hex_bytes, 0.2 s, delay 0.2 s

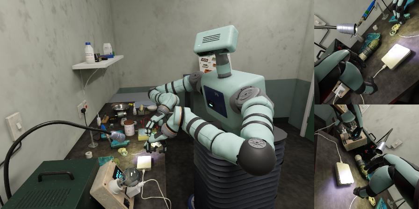R -39 434 836, -24 94 -24, -66 -34 -67, 48, tips 12 9 104, 18 69 105, 3 70 105. L -28 441 672, -5 100 5, 100 5 -4, 16, tips 14 -20 90, 14 -59 91, 5 -36 62. Base. Camera 1303, -2 32 95, 100 5 0

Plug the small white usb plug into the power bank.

done
